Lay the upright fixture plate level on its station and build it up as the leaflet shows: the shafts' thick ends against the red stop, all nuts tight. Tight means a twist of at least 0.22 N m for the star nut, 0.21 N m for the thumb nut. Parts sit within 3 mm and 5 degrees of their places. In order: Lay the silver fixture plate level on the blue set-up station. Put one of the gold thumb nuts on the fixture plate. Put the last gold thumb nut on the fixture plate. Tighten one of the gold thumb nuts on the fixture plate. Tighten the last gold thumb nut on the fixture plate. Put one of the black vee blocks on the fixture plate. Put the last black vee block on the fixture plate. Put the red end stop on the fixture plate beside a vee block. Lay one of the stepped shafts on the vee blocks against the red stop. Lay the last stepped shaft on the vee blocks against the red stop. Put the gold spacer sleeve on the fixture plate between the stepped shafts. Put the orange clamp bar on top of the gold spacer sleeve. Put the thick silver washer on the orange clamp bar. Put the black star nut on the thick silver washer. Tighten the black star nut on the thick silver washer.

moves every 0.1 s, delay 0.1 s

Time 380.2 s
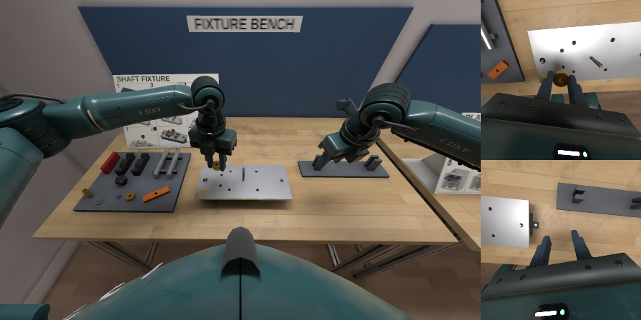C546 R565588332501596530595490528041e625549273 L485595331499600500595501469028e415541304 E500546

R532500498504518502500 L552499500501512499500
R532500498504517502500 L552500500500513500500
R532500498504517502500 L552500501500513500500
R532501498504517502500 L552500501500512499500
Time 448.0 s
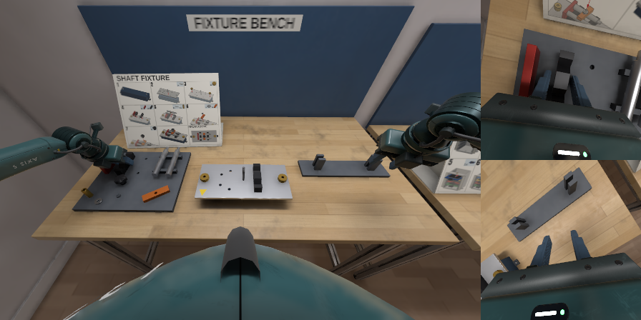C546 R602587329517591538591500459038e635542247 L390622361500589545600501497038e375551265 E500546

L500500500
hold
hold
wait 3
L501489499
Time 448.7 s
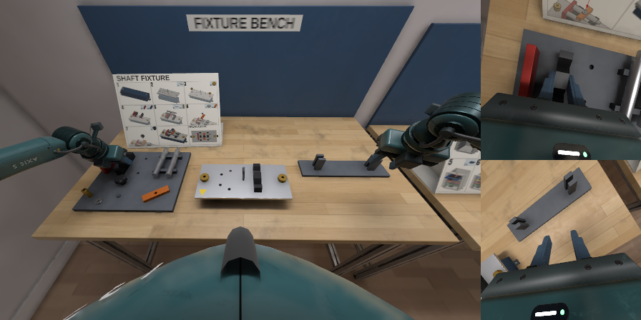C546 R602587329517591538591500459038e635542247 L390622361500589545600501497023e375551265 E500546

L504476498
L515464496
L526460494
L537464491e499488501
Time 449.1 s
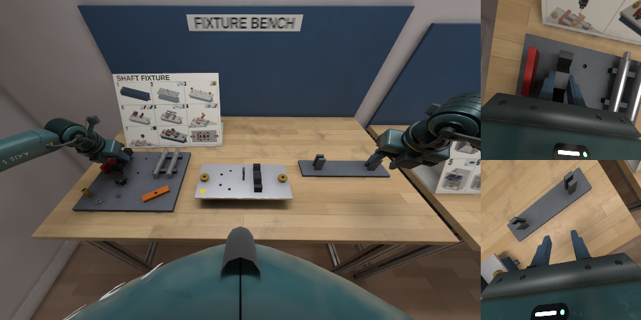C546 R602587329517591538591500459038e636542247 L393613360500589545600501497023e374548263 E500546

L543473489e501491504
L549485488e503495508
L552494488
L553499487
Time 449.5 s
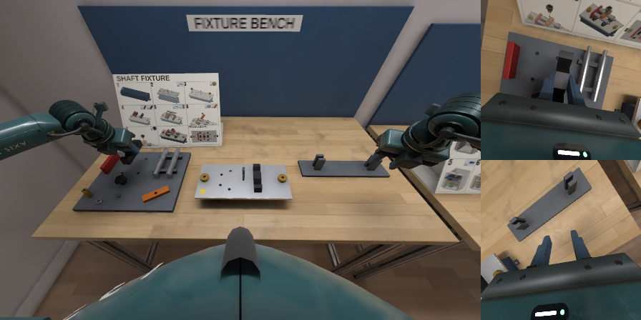C546 R602587329517591538591500459038e635542247 L411601355500589545600501498023e374544265 E500546

L553499487500500499500
L552500487
L552500487
L553500487
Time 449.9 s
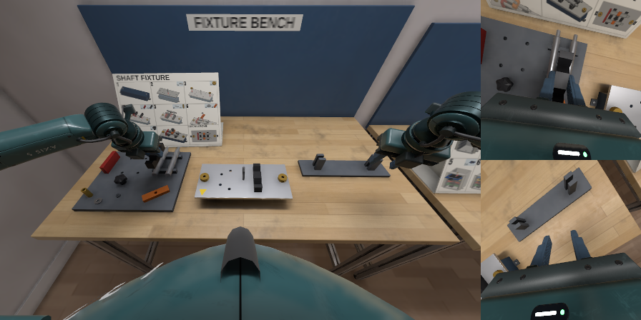C546 R602586329517591538591500459038e635542247 L434601350500589545600501498023e379546273 E500546

L553500487
L552500487e528503531
L552500487e531502531
L553500487e536505531
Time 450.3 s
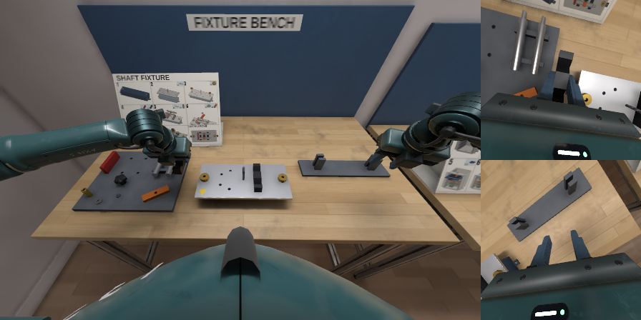C546 R602587329517591538591500459038e635542247 L457601344501589545600500498023e389548285 E500546

L553500486e537504529
L551499487
L548500488
L541503490
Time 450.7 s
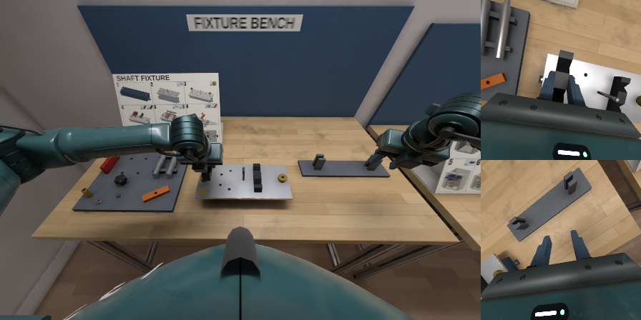C546 R602587329517591538591500459038e635542247 L477601339501589546600500498023e405550298 E500546

L531507492
L517510496
L506510498
L501507500
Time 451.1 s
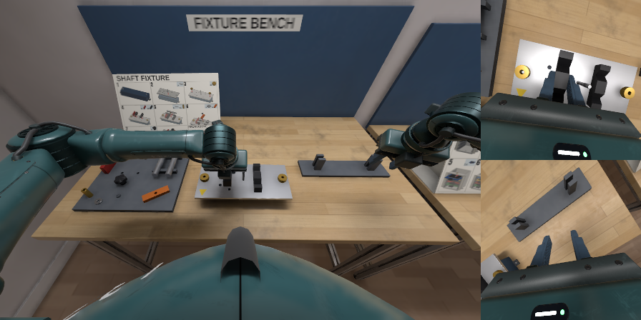C546 R602587329517591538591500459038e635542247 L493604335501589545600500498023e417553304 E500546

L500504500
hold
hold
hold
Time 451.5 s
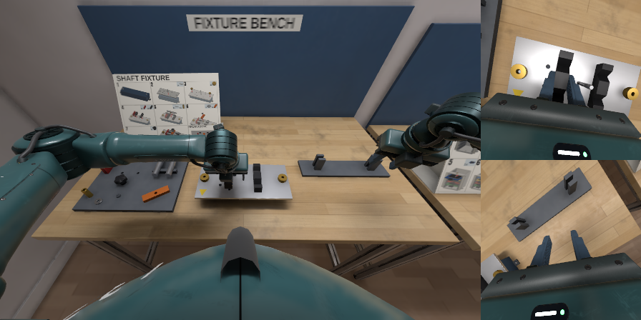C546 R602587329517591538591500459038e635542247 L494606335501589546600500498023e418555303 E500546

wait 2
L500501500
L501503500499499500500
L501504500
L501504500
L501505499
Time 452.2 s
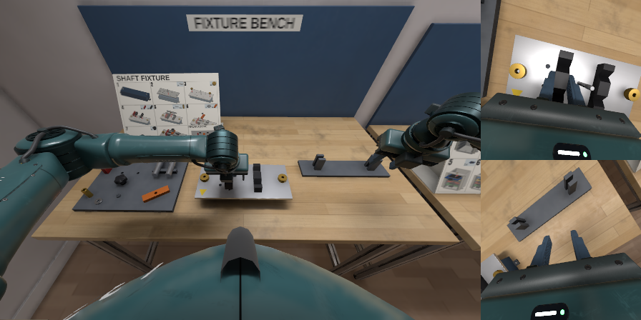C546 R602587329517591538591500459038e635542247 L494607335501589545600500499023e418555303 E500546

L500505499
L500504500
L500504501
L500504500
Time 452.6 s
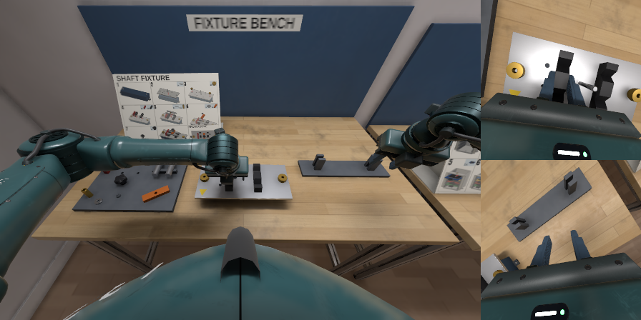C546 R602587329517591538591500459038e635542247 L494609334501589545600500499023e418556303 E500546

L500505500
L500504500
hold
L500500500500500500500
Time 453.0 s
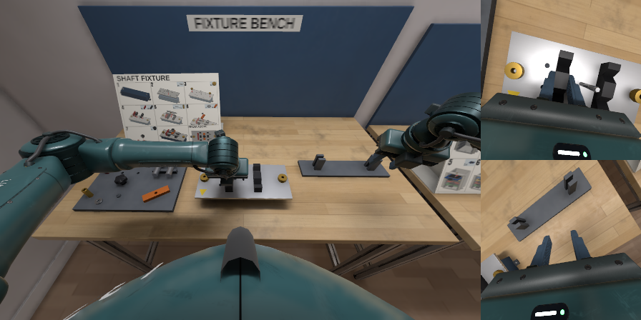C546 R602587329517591538591500459038e635542247 L494610335501589546600500498023e418557303 E500546

hold
hold
hold
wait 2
L500500500499500500514
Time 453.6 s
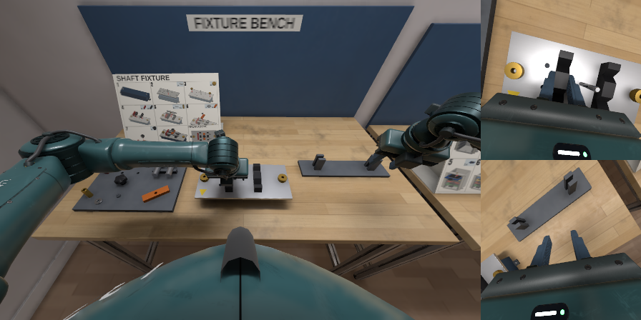C546 R602587329517591538591500459038e635542247 L494610334501589546600500498023e418557303 E500546

L500500500499500500509
hold
hold
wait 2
L500486500500500500496
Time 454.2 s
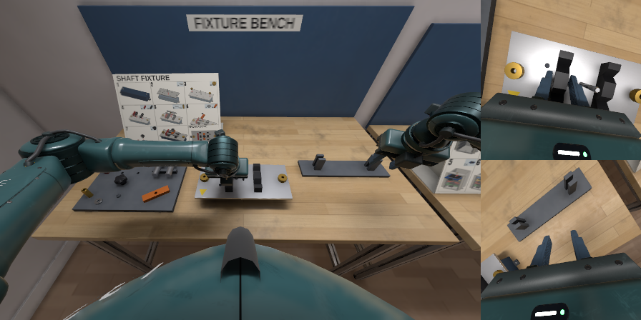C546 R602587329517591538591500459038e635542247 L494610335501589545600500498032e418557303 E500546

L497473501
L480475505
L462485509
L451493511
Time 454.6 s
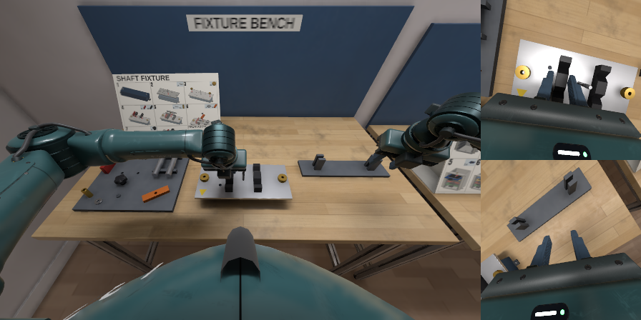C546 R602587329517591538591500459038e635542247 L490602335501589545600500498028e415553303 E500546

L448498511
L448500511
L447500512e462493470
L447501512e465491469
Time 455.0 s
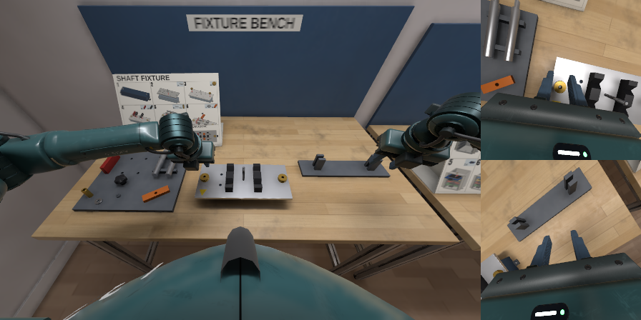C546 R602587329517591538591500459038e635542247 L469601340501589545600500498028e396551292 E500546

L447501512
L447500512500500500500
L448500511
L448500511
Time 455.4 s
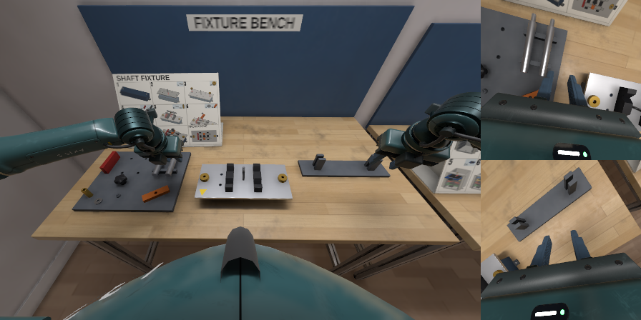C546 R602587329517591538591500459038e635542247 L445601346501589545600500498028e383547278 E500546

L447500512
L447500512
L447500512
L448500512501500500500e492493484
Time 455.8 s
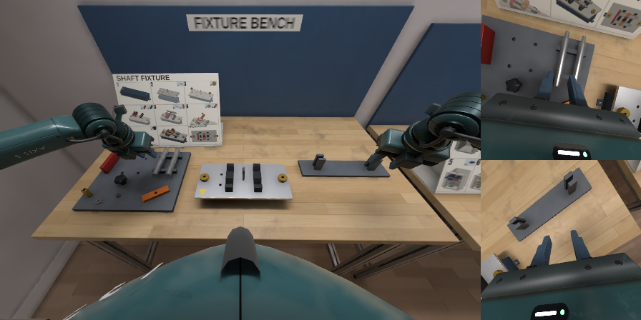C546 R602587329517591538591500459038e635542247 L425601350501590545600500498028e375546267 E500546

L448500512
L447500512
L447501512
L450505511
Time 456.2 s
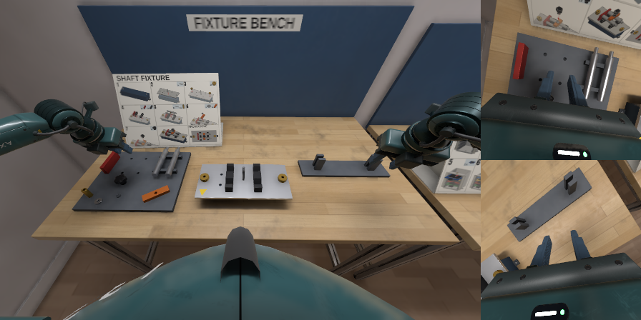C546 R602587329517591538591500459038e635542247 L399601356501589545600500498028e373544261 E500546

L455511510
L466519508
L477523506
L488520503
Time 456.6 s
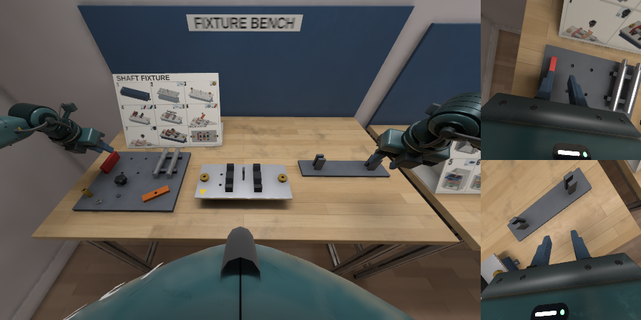C546 R602587329517591538591500459038e635542247 L380606360501589545600500498028e373546261 E500546

L495513501
L499508500
L500504500
hold
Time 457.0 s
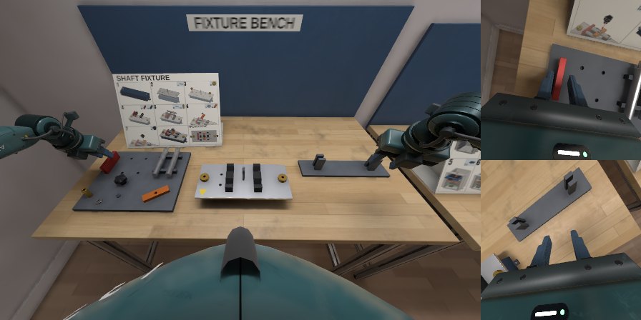C546 R602587329517591538591500459038e635542247 L377612361501589545600500498028e374548262 E500546

hold
hold
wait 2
L499504500501500500500
L499508500502501501500
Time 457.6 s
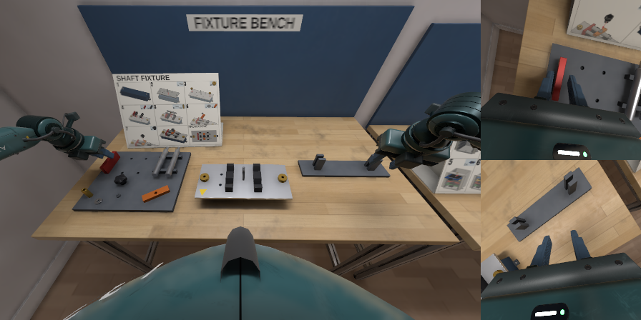C546 R602587329517591538591500459038e635542247 L377613361500589545600501498028e374548262 E500546

L499509500
L500508500
hold
hold
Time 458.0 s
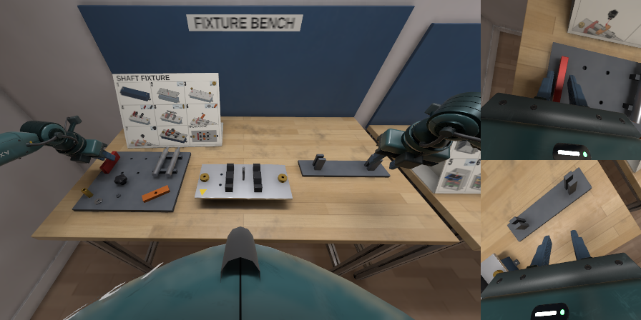C546 R602587329517591538591500459038e635542247 L376616361500589547600501497028e374549262 E500546

L500500500500500500472
hold
hold
hold
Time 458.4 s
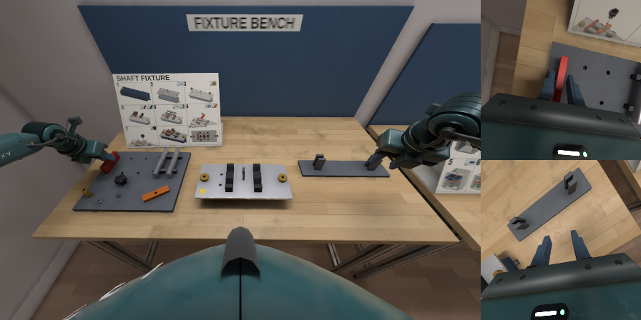C546 R602587329517591538591500459038e635542247 L377617361500589547600501497018e374549262 E500546

hold
hold
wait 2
L501490499
L504478498
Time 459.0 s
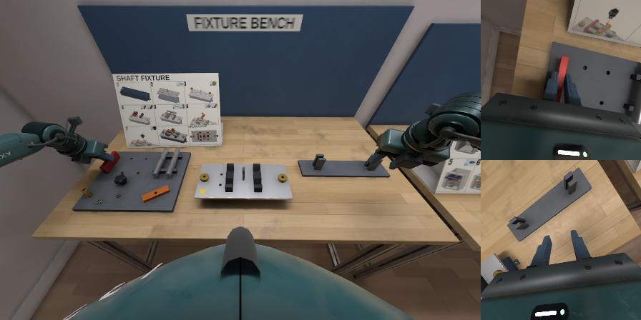C546 R602587329517591538591500459038e635542247 L377616361500589546600501497013e374549262 E500546

L514466497
L525461495
L533464492
L540471490
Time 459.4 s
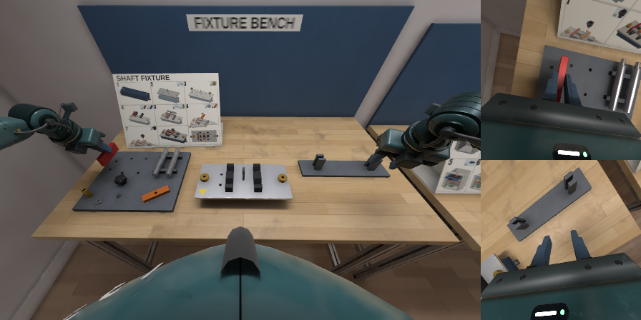C546 R602587329517591538591500459038e635542247 L384602359500588547600502497013e372545260 E500546

L546483490e500493502
L550493489499500499500
L551498488
L551500488
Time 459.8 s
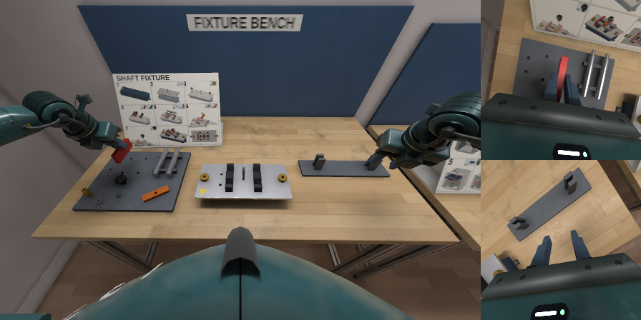C546 R602587329517591538591500459038e635542247 L404595354500589546600501497013e372543260 E500546

L551500488
L551500488
L551500488
L551500489
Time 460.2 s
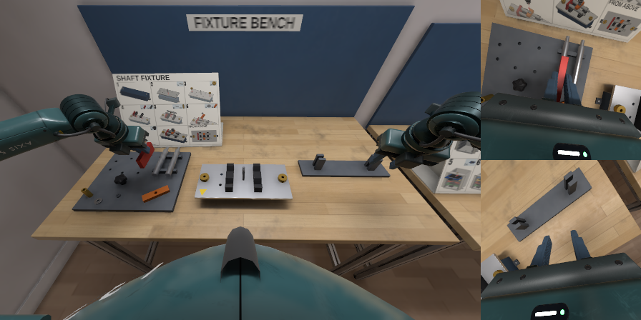C546 R602587329517591538591500459038e635542247 L427595349501589546600501497013e375544266 E500546

L551500489e516501527
L551500488
L551499488
L551500488
